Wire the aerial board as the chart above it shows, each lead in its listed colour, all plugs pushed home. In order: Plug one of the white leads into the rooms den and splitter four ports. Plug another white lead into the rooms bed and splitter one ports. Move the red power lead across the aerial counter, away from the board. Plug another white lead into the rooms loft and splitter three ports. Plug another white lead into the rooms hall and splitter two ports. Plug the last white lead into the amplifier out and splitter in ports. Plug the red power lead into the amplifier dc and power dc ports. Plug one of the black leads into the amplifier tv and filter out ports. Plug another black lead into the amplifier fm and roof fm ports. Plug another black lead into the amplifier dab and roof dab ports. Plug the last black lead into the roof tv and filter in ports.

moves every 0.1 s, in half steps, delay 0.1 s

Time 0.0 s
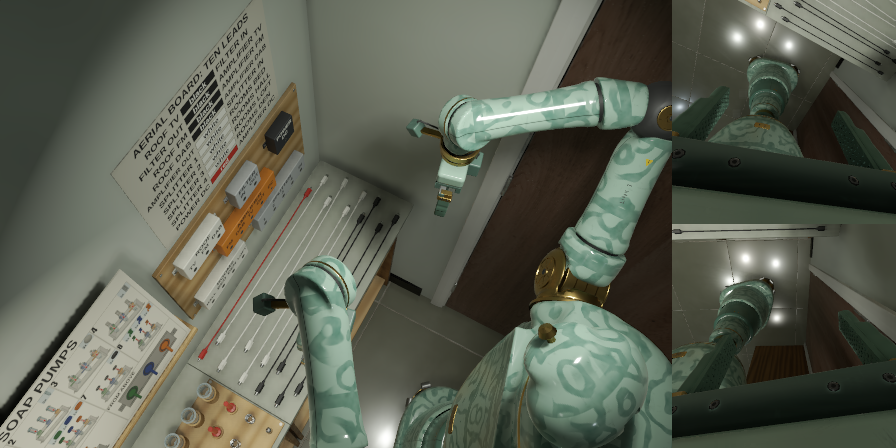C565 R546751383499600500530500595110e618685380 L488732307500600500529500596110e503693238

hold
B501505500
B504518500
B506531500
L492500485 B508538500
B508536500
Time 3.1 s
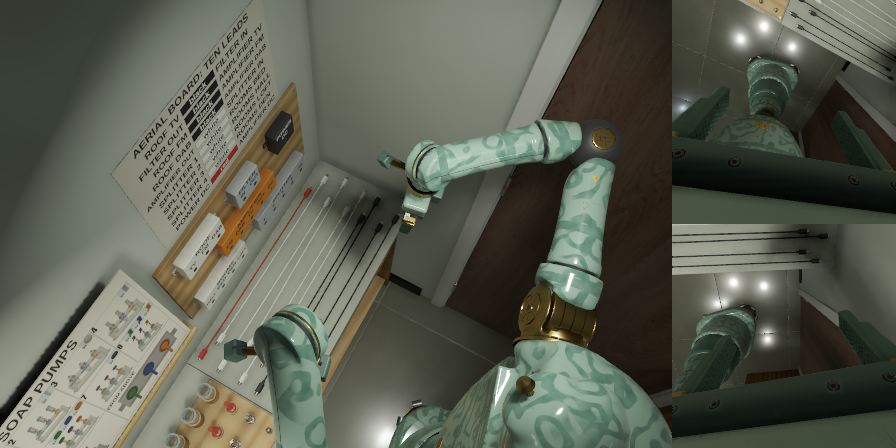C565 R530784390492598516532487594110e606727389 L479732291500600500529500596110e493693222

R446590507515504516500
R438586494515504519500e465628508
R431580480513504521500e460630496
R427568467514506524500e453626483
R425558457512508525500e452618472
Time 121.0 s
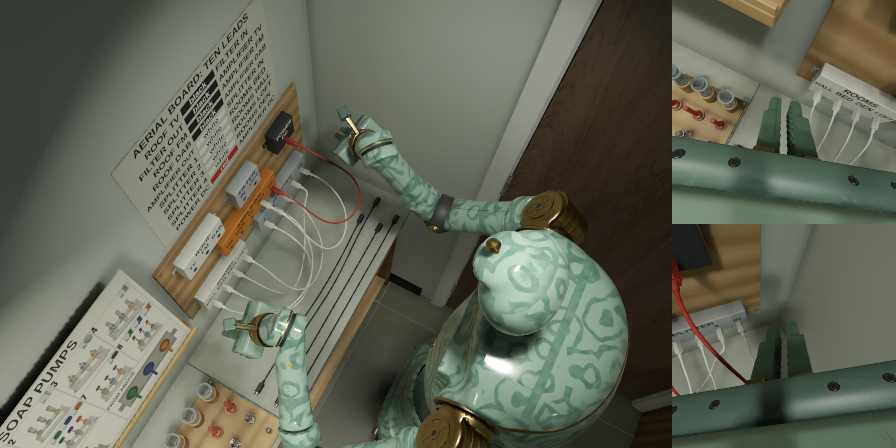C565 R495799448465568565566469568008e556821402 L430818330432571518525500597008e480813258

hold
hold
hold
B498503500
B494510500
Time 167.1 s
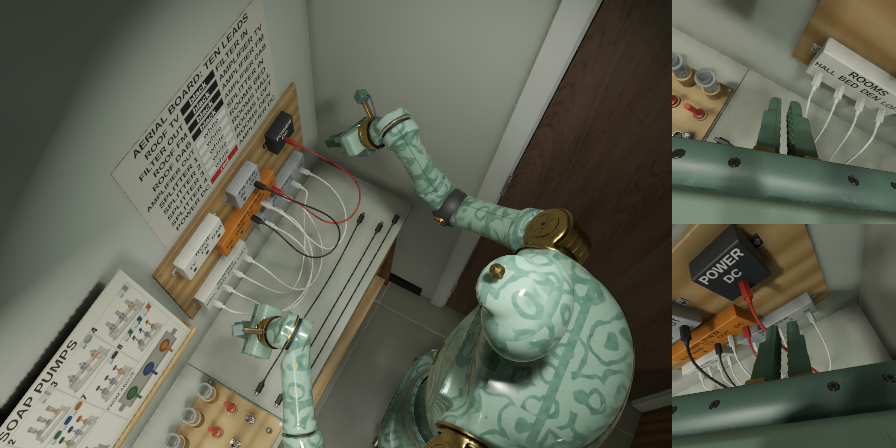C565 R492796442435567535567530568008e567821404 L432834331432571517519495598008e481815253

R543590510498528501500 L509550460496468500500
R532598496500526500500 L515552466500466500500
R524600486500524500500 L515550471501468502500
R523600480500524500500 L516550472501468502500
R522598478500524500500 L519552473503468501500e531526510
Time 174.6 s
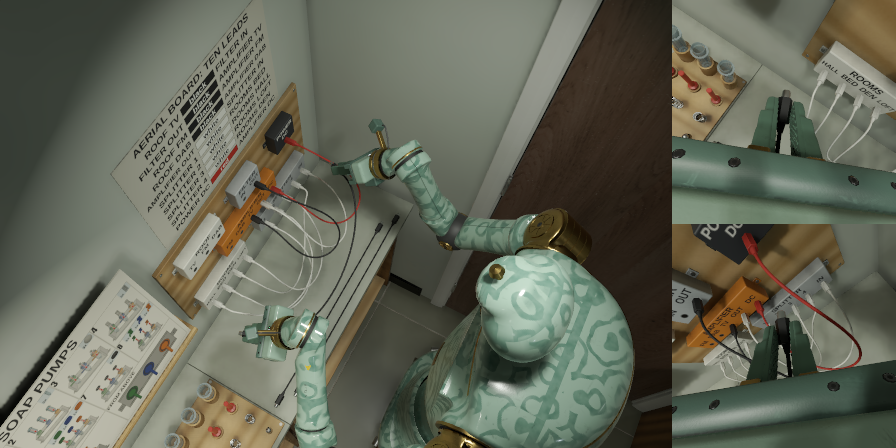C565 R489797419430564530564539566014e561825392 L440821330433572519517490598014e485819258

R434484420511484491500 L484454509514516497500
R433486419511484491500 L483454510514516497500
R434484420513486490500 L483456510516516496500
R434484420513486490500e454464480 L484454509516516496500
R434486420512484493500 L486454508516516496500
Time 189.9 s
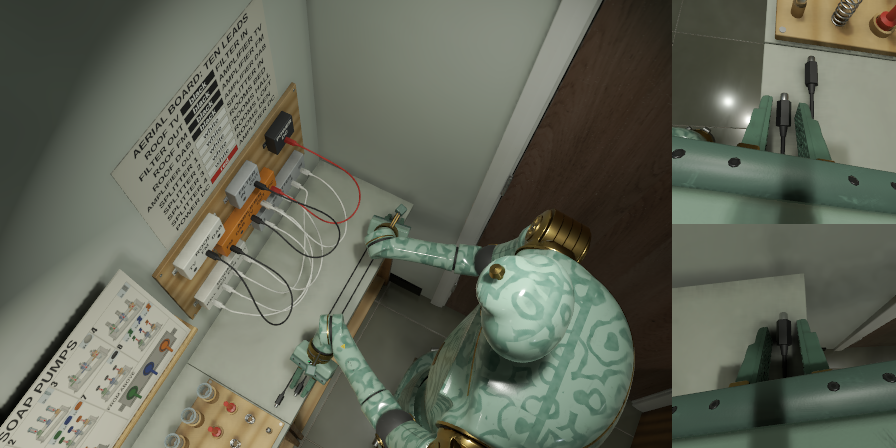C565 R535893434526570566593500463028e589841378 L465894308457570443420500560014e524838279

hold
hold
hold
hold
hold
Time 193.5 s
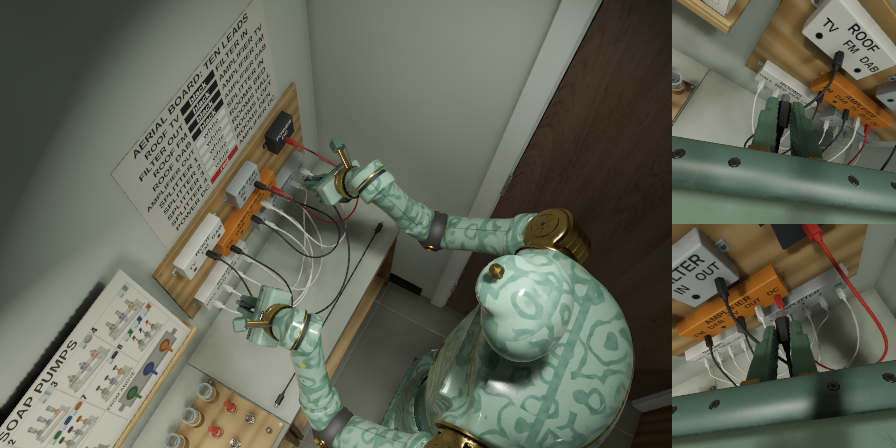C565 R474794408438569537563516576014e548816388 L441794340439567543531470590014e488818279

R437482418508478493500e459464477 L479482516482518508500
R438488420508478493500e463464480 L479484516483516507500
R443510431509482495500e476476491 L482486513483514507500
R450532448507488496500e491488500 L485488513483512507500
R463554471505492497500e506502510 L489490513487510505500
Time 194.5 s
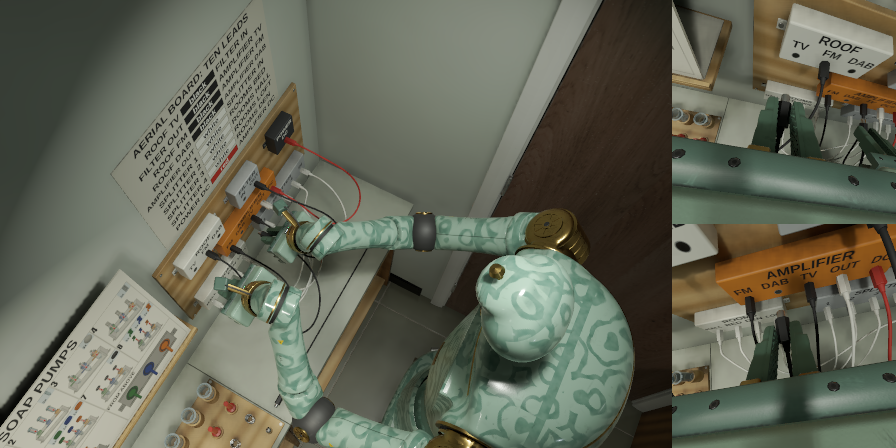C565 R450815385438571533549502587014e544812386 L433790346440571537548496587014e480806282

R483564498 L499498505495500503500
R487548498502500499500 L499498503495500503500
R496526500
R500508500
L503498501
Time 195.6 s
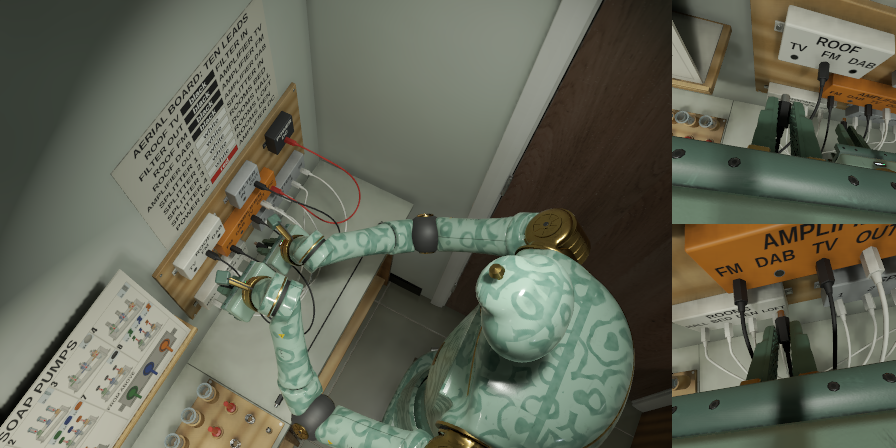C565 R447826385438571535549500587014e545813386 L433789347438571534548500587014e480805283

R493492511501500502500
R484486521
R480486521499498503500
R479492516500498504500
R483494514
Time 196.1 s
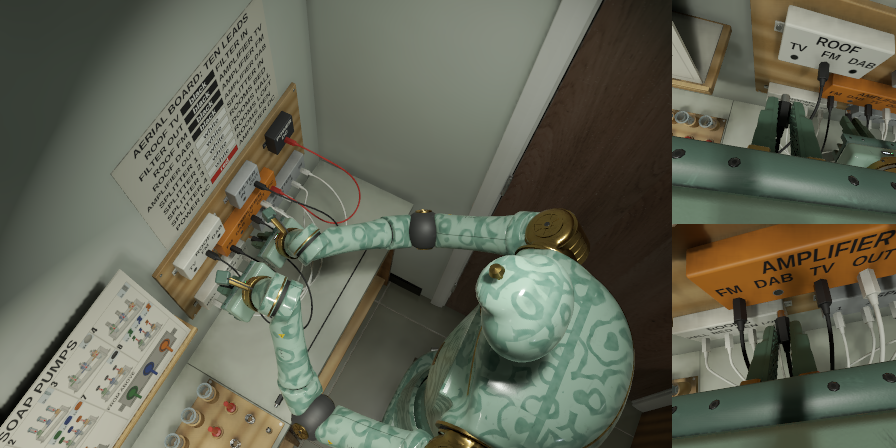C565 R442824389437569535548500588014e543810388 L433789347438571534548500587014e480805283

R484496512
R484498509
R485500506
R488500507e490486503
R487500510e491484505
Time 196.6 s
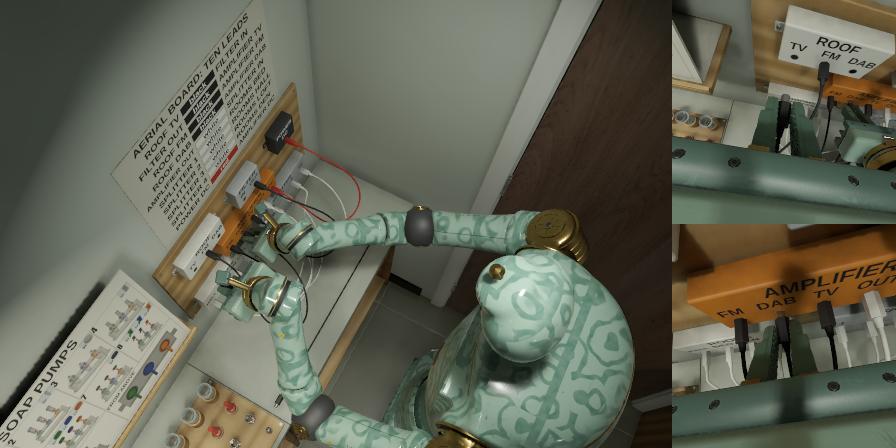C565 R438823391437569535548500588014e541807388 L433789347438571534548500587014e480805283

R484502512e489484501
R482502513e491488500
R485502511
hold
hold
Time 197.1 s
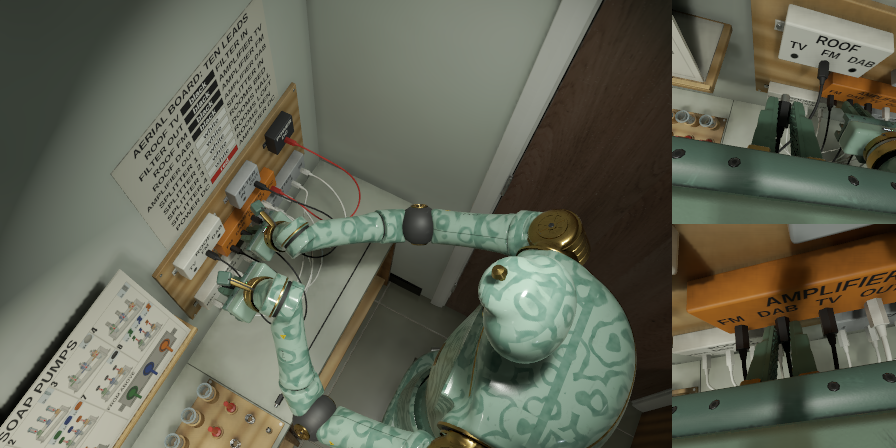C565 R437823392437570534548500588014e539804388 L434789346438571534548500587014e480805283

hold
R489502509
R492502507501500502500
R499500503500500500500
R501500502
hold
R500500500500500500514
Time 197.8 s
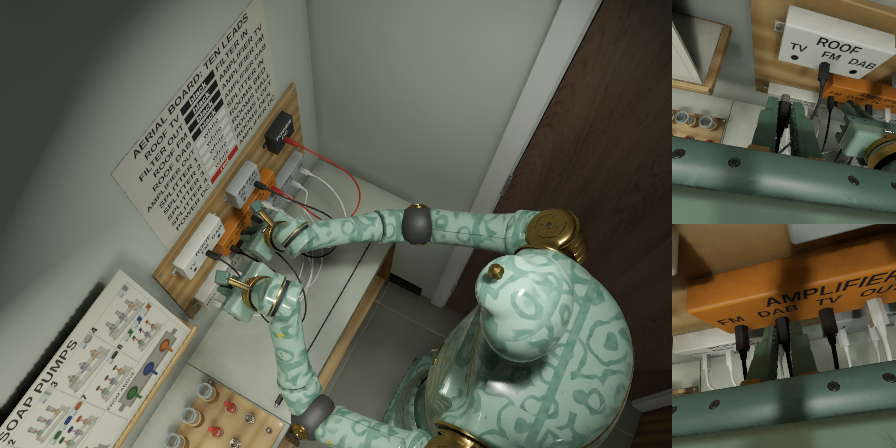C565 R437823392437570534548501588014e539805388 L433789347438571534548500587014e480805283

hold
R502500499
hold
R509490495
R521480488
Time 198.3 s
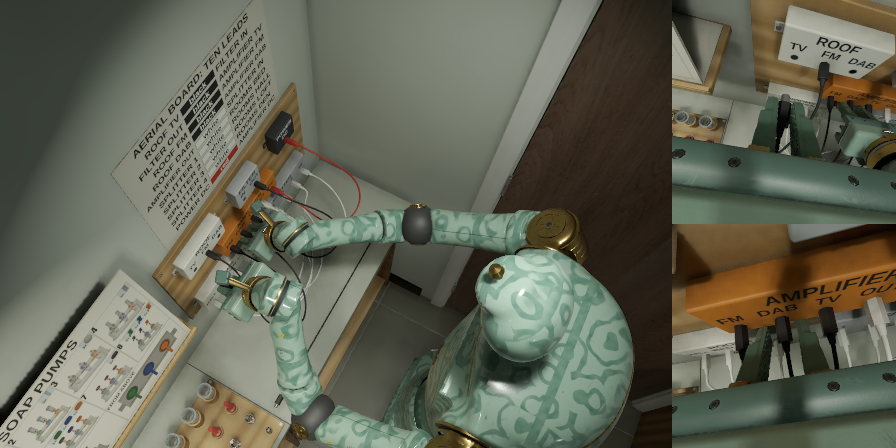C565 R437823392437570534548501588028e540805388 L433789347438571534548500587014e480805283

R531472485
R535466485 L504498502
R535452489500500500481 L505498504
R535438496e500498504 L505500504
R536426503 L503500505
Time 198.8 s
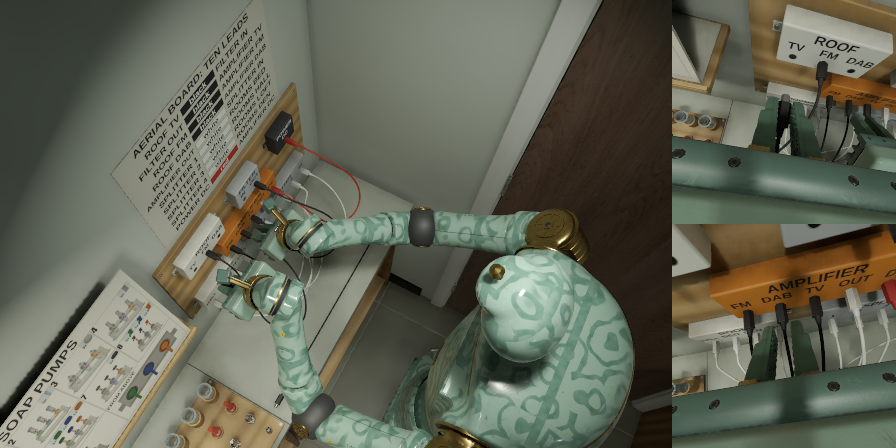C565 R447811389437570534548501588008e542808389 L433789348438571534548500587014e480805284

R538420506499502498500 L505498509
R541422511 L511498515
R547428522501504497500 L516500523
R555444536501506497500 L524500537
R563466549500506500500e511512507 L529500550
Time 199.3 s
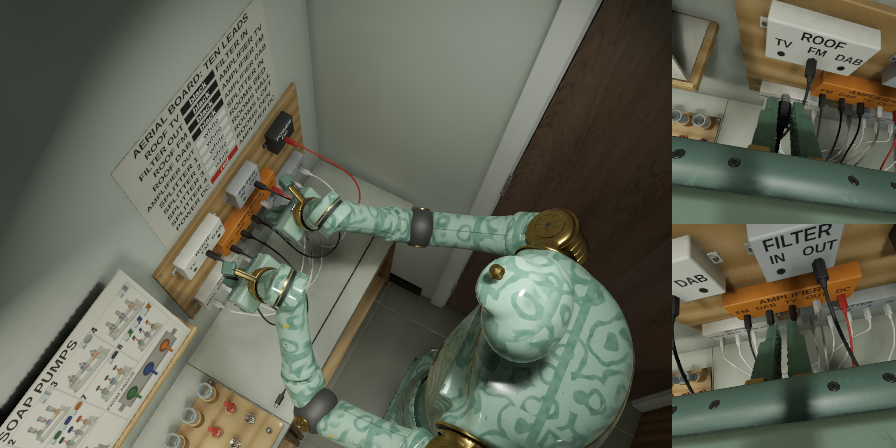C565 R459792394439571535550501587008e540806387 L437790353438571534548500588014e482804288

R561484555500508500500e519518512 L530504561
R556494553501508497500e518518508 L527514563
R540498537501506497500 L514528557
R520500519 L499538547
R508500507 L490542535
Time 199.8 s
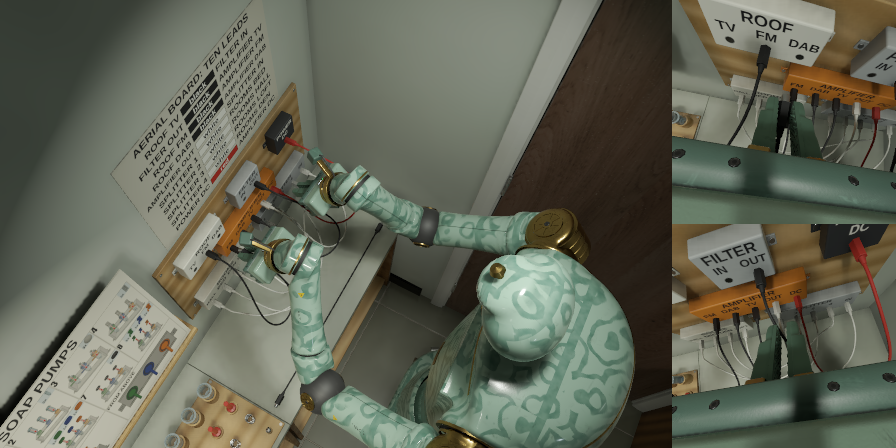C565 R471790405440571538554501584008e544811389 L441796369438571533548501588014e485801295

L488538528
L491526517
L499510505
hold
hold
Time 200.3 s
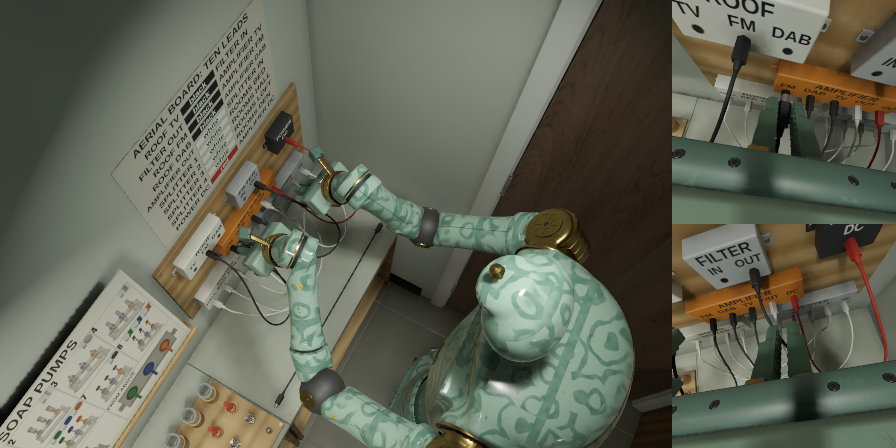C565 R472790406441571538554500584008e544811389 L440802374438571534549500587014e485801295

hold
hold
hold
hold
hold
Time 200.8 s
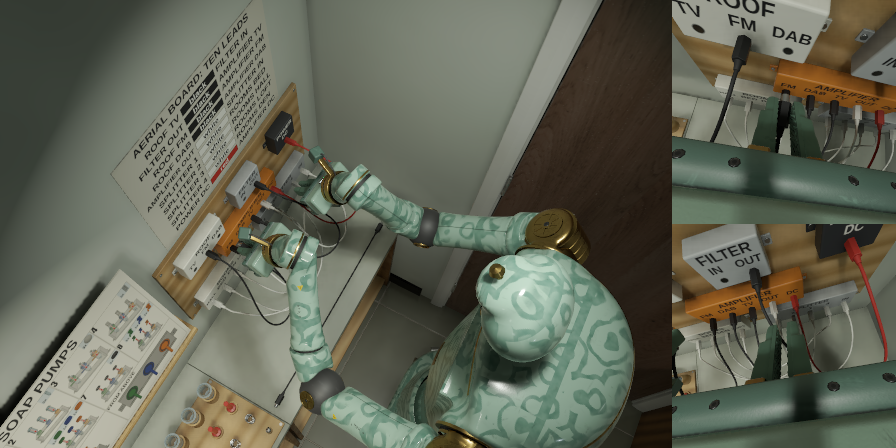C565 R472790406441571538555500584008e544811389 L440802373438571534549500587014e484801295

hold
L486492503499500498500
L472486507
L468488509501500497500
L470490508501500497500
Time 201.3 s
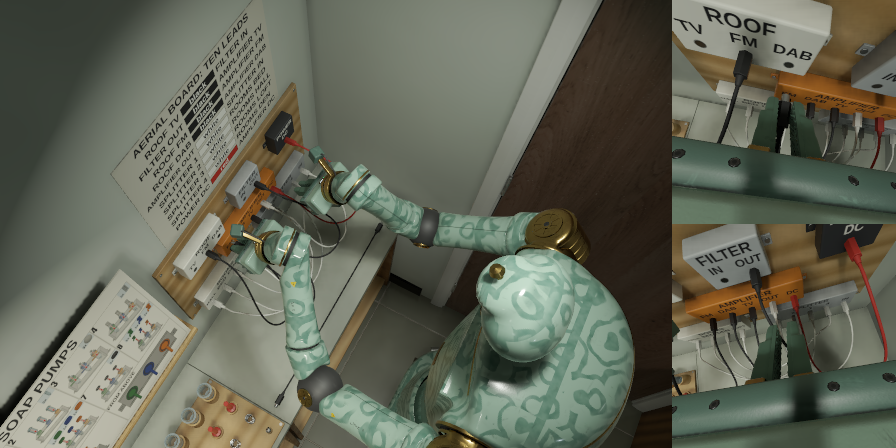C565 R472790406441571538555500584008e544811389 L434800375439572534548500588014e483797296

L475492509
L479494512500500500500
L483496510
L486500508
L486500508
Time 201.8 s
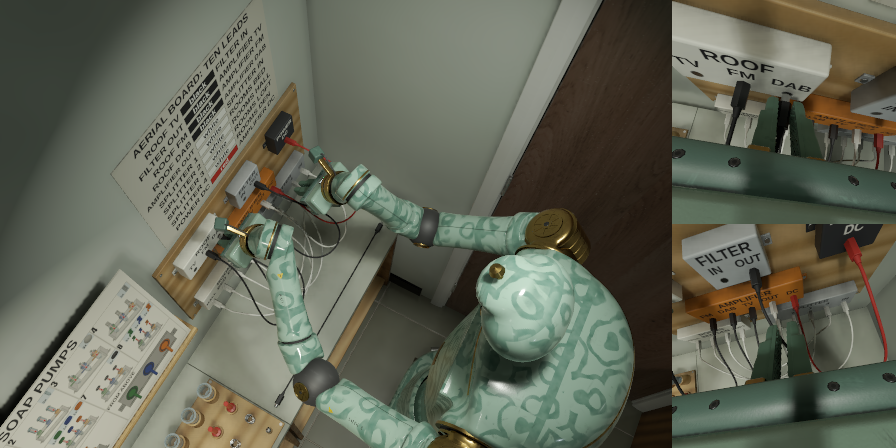C565 R472790406441571538555500584008e544811389 L429799378440572533548500588014e482792298

L483500507
L482502508
R498502504 L478502510
hold
hold
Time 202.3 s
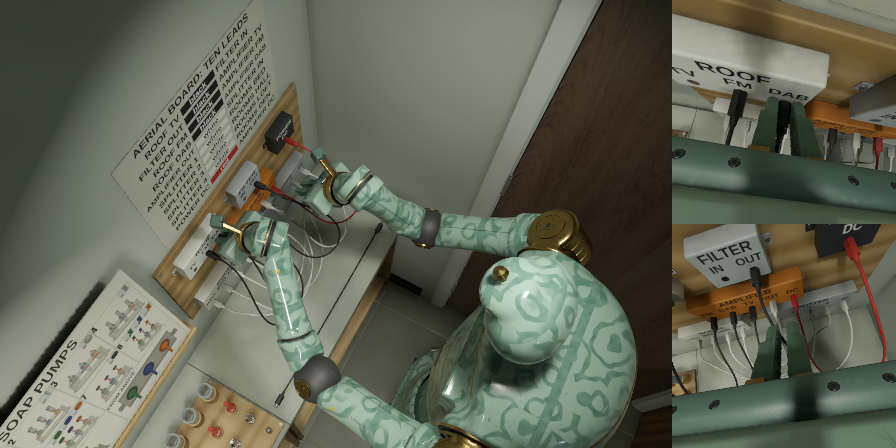C565 R473789405441571538554500584008e544811389 L427799378441573533549500587014e482789299

R493504504
hold
hold
hold
L490502503501500502500e493496495
L496500500500500500500
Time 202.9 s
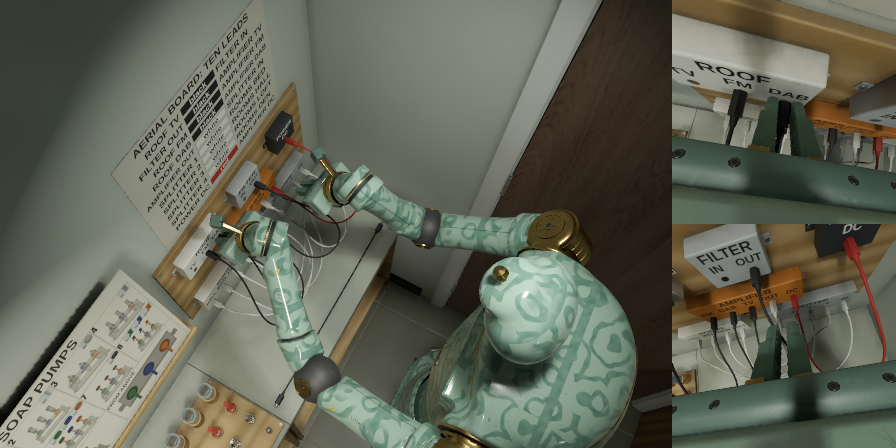C565 R472789405441571538555500584008e544811389 L427799378441573533549500587014e481790299

L497500499
L498500501501500502514
hold
L499500498500500500500
hold
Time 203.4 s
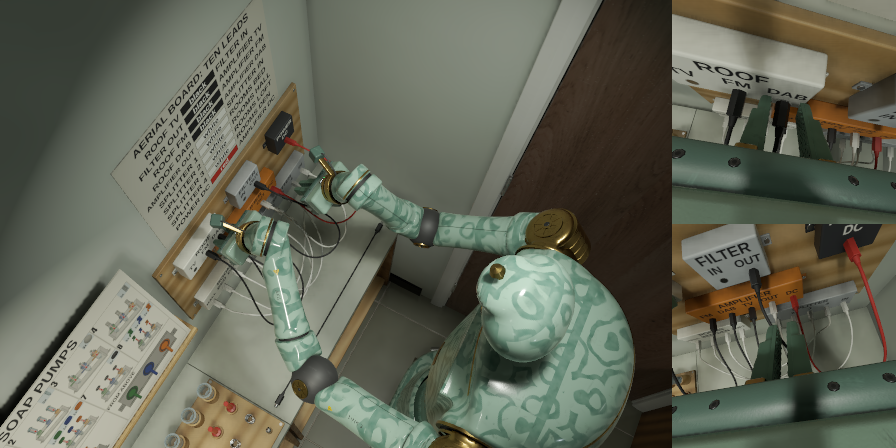C565 R472790406441571538555500584008e544811389 L427799379441573533549500587028e481790299

hold
L504504495
L508506493
L505504497500500500472
hold
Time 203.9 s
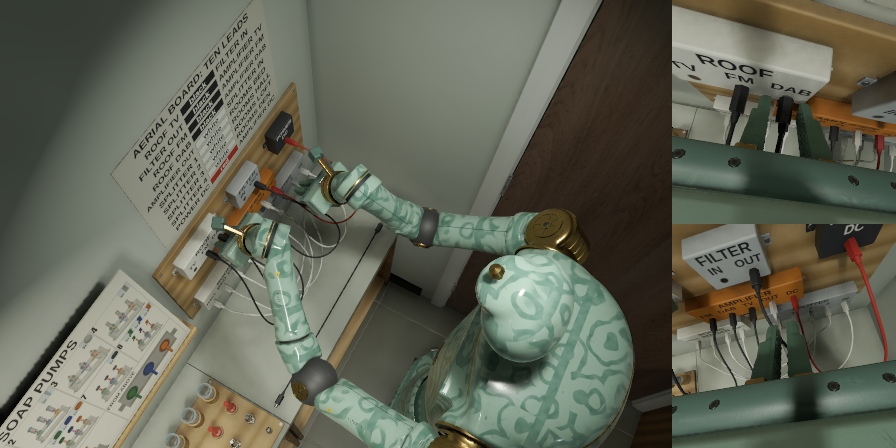C565 R472790406441571538555500584008e544811389 L428800378441573533549500587015e481791298

hold
hold
L498500501
L495500503
L491500505
L488500507
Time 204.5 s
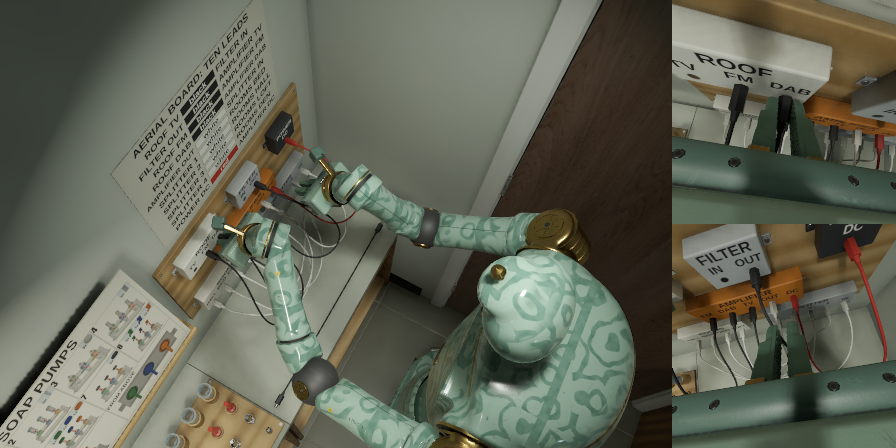C565 R472789405441571538555500584008e544811389 L428800378441574533549500587014e481790298

L486500508
hold
hold
hold
L492500502
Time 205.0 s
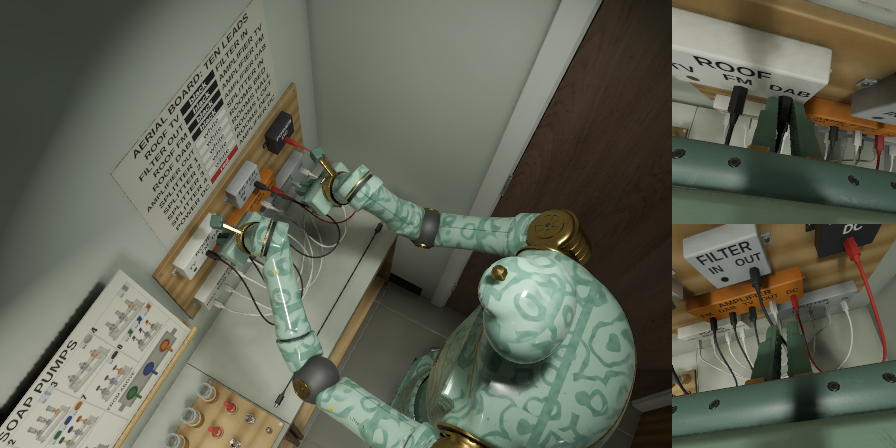C565 R472789405441571538554500584008e544811389 L428800378441574532548500587014e481790299

L497500499500500500500
hold
L498500501500500500514
hold
L500500500
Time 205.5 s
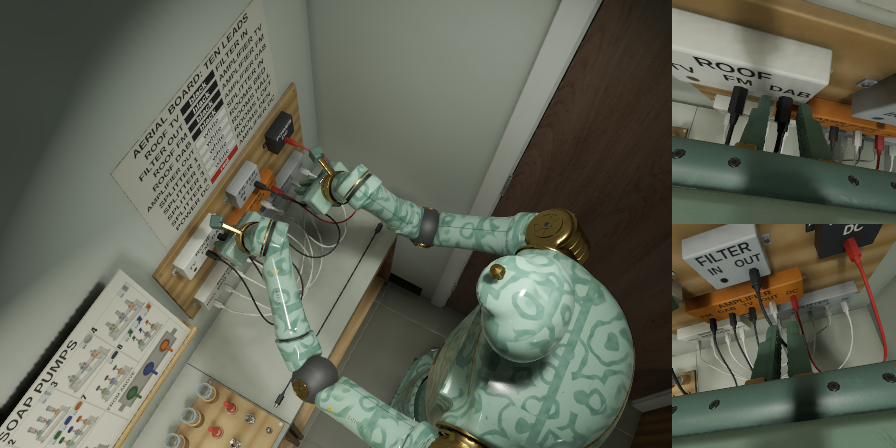C565 R472790406441571538555500584008e544811389 L427800378442574532548500588028e481790299

L503498498
R503498501 L505494497
R507498508499502503500 L514486492
R509500516498502504500 L526476485502502499500
R515500526495504503500 L534470474506500499500
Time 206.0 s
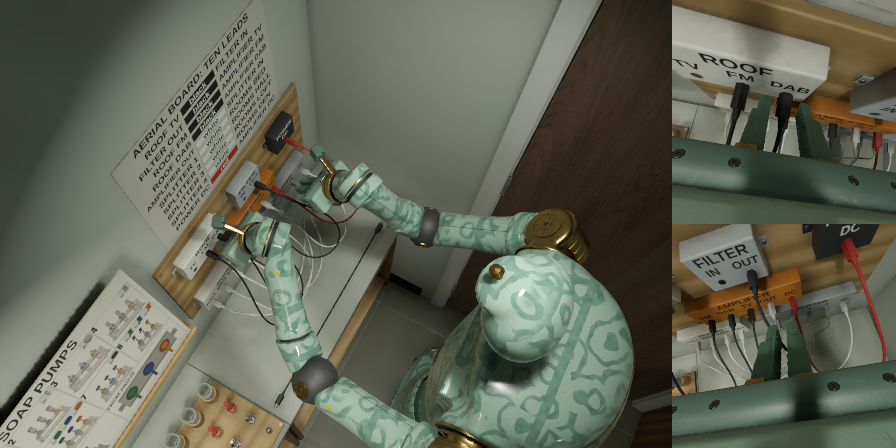C565 R473790408440570538555502583008e545811390 L431797376442574533549499587028e481792298

R522498534493504504500 L536470466510500497481
R526498542494506506500 L532474459519500494500
R530500552492508507500e524508530 L525480451526498490500
R535500561489508509500 L514486439530494488500
R540498570487508510500 L502490427531490489500e499548441
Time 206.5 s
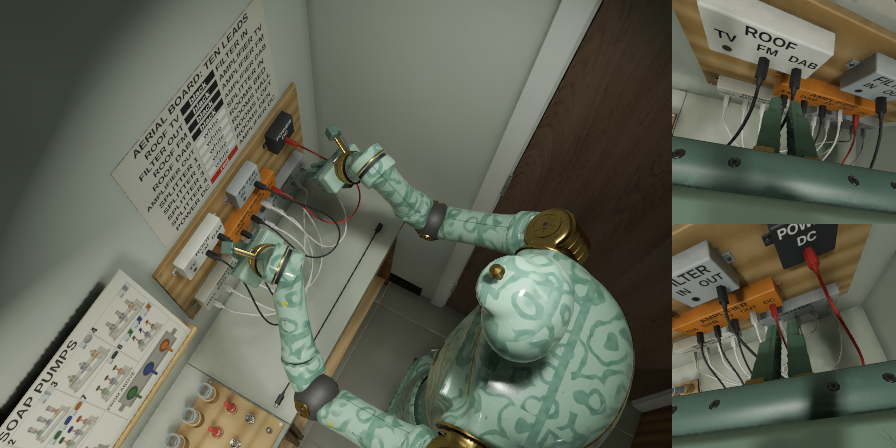C565 R480790421438570536560512579008e551814396 L438791364446570547547478586008e482803289

R542500573489510509500 L491494415529486490500
R543502572489510509500 L482498407526482490500
R545508571489512509500 L475508404522476490500
R547520566489516509500 L476520405517472490500
R549542546493522504500 L487542413509468492500
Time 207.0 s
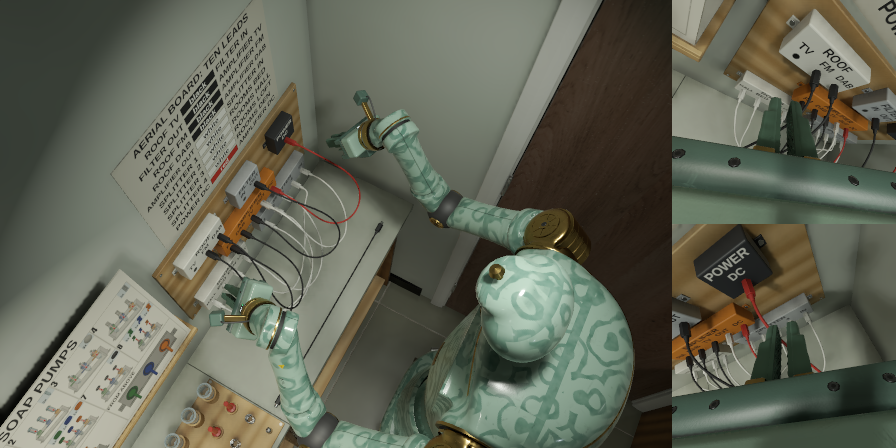C565 R492792441436568535567526570008e561816404 L433792339442563552527455585008e484815272

R549560525496528500500 L499564422502466492500
R545576507499530498500 L509580435494466494500
R539584492501530497500 L518588446490466494500
R537590481501530495500 L524594457486466496500
R536592475502532492500 L528596464484468496500e551538480
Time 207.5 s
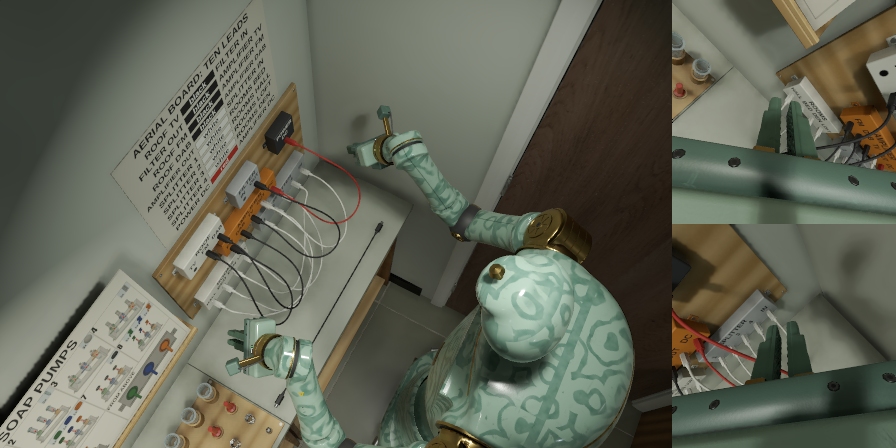C565 R504813442449570550584525549008e576830397 L436814322432567528497458591008e496829262

R535590473504532491500 L530596464484468496500e549534481
R535592473504530491500 L530596464484468496500e548532484
R535592473502530492500 L531594466484470496500e549528488
R535590473502532492500 L531592466484470496500e548524491
R536590470502530492500 L531592466484470496500e545520495
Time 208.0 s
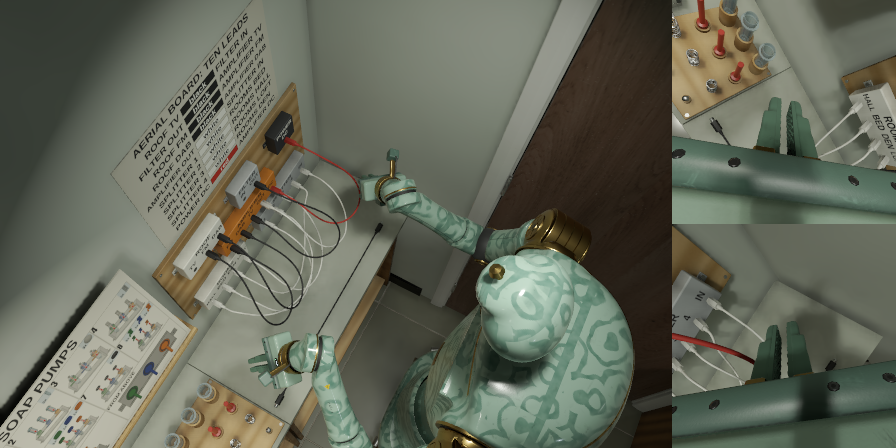C565 R514839435473571565596517521008e588839385 L445840312431572497468473591008e509837258

R536590470502530492520 L531592466484470496520e544518500
R536590470502530492500 L533592465484470496500e543516503
R534590471503530494500 L531590466485470497500e539514508
R529582474503530494500 L526582474486470496500e531508519
R520572482501528493500 L519574480488472495500e520504528
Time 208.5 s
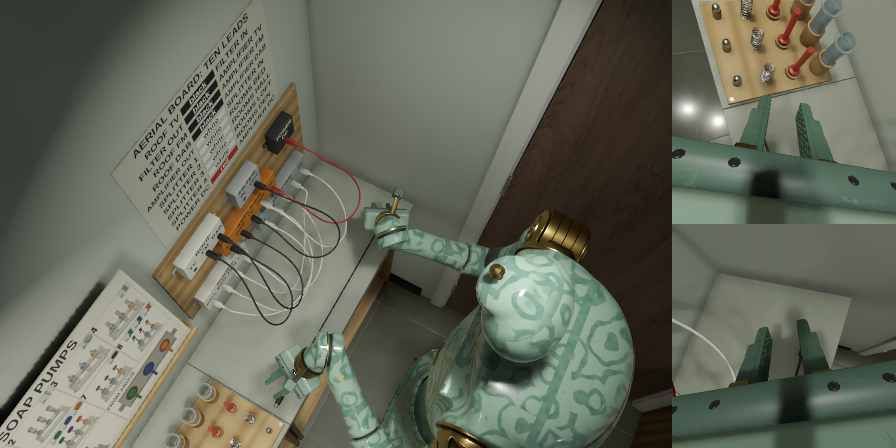C565 R523864427498571571599510493028e593842374 L453865303439571466442488581028e520841259

R508558491500524491500 L507560489490474494500e508500534
R501548497500522491500 L501548497492476493500
R494540501498522492500 L495540503494478494500
R490536503496522493500 L493538504494480494500
R490530503499518494500 L493532504497482495500
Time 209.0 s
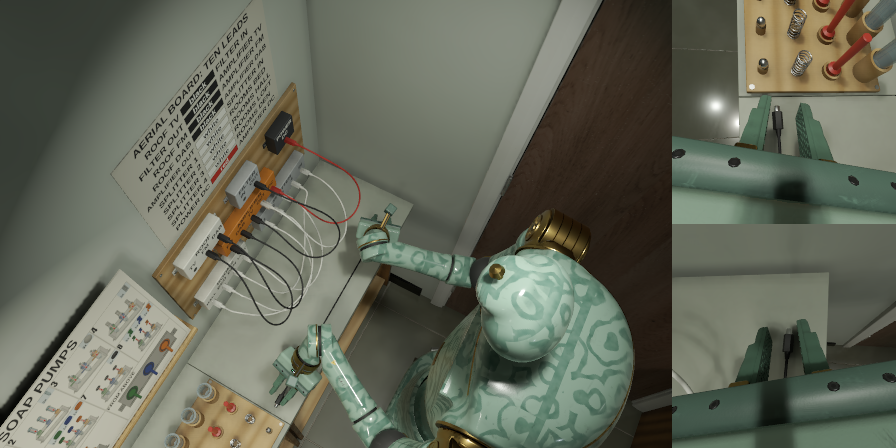C565 R523878427520571568595502470028e582841369 L453879302452571448425498566028e520839271

R494524501500514496500 L494524506498486497500
R498512501 L498512504
L500502500500498500500
hold
R499500498
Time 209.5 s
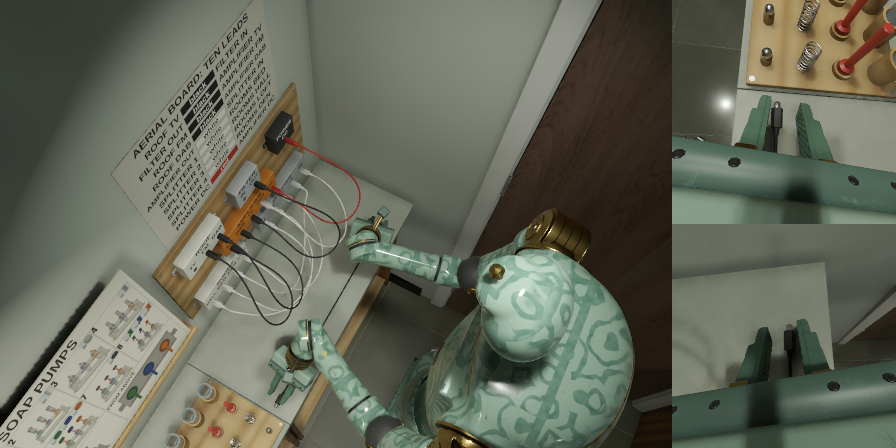C565 R522882427525571566593500464028e577840369 L453883303457571444420500560028e518838275

hold
R500502500 L500502500
R503514501 L500514500
R503526501500502500500e500498512 L502524499
R500530500 L502528499
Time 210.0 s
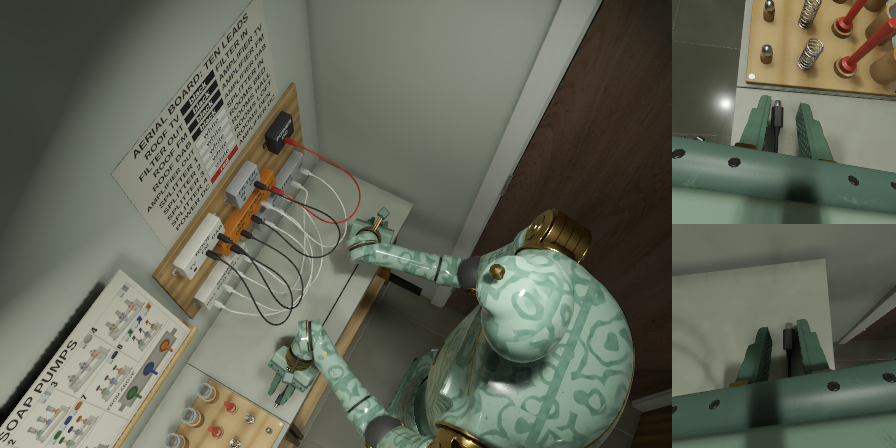C565 R522885427526571566593500464028e577839370 L453886303457571444420500561028e518837275

R501528502 L500528500
R503524501 L500524500
R502520499 L502520499
R500518500 L502520499
R500516500 L500518500
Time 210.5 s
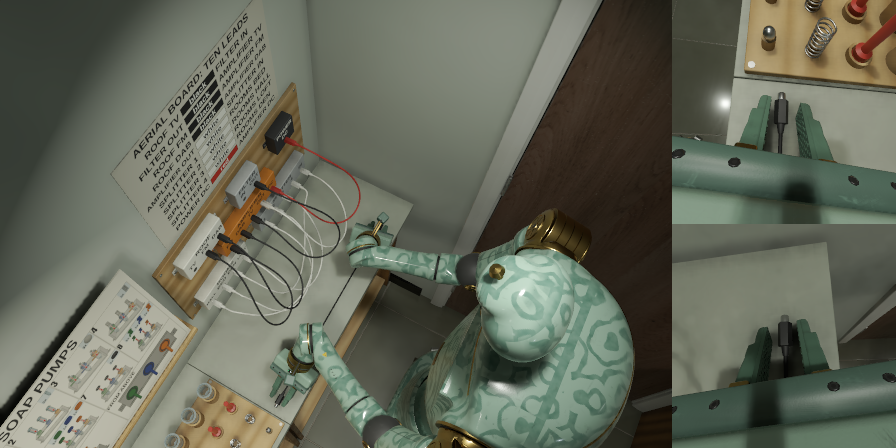C565 R522892427526571566593500463028e576839372 L453893302457571444420500561028e516837276

R502510499 L500510500
hold
hold
R502504499499500498472 L500504500502500499472
hold
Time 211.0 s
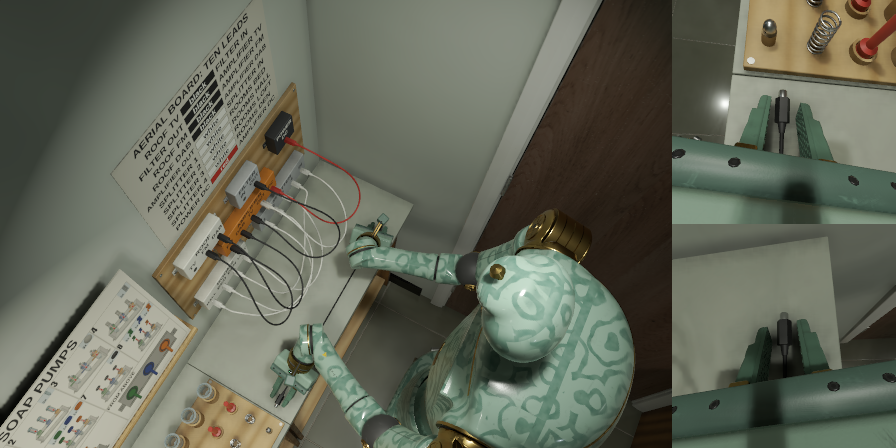C565 R522893427526570566593500463027e576839372 L453894302457570443421500561022e516836276

hold
R502504499
hold
hold
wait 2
R502486499 L498486501e497502490
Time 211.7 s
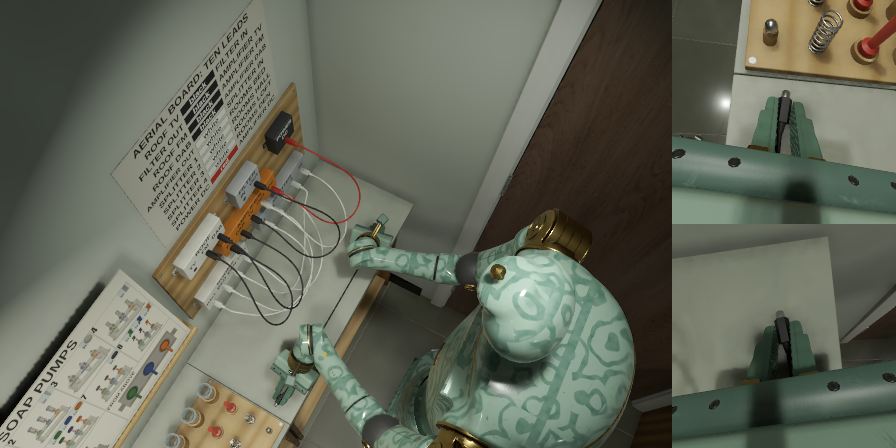C565 R522893427526570566593500463014e576839372 L453894302457571443420500560014e516837276

R502468499498498501500 L500468500502504499500
R504456495500490500500 L505458497500510500500
R507456492500482500500 L512456498498518501500
R508454491501474502500e551512505 L515452503498526501500
R506452490501470506500e560510512 L517450509498530501500
